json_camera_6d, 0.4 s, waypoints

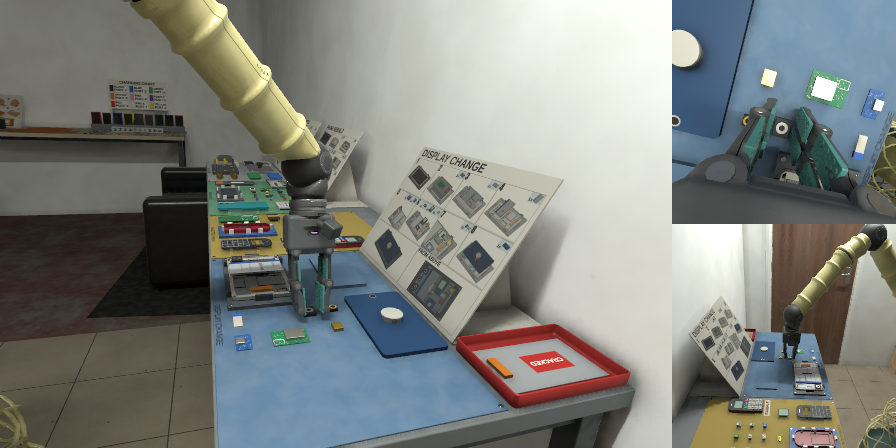R -43 131 691, 2 100 5, -95 4 -30, 27. Base. Camera 354, 5 -96 -29
{"arm": {"position": [-0.043, 0.131, 0.691], "rotation": [0.306, 0.040, -0.951, -0.952, 0.037, -0.305], "gripper": 0.027}, "base": [0.000, 0.000, 0.000]}

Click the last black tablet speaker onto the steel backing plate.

{"arm": {"position": [-0.043, 0.131, 0.691], "rotation": [0.306, 0.040, -0.951, -0.952, 0.038, -0.305], "gripper": 0.015}, "base": [0.000, 0.000, 0.000]}
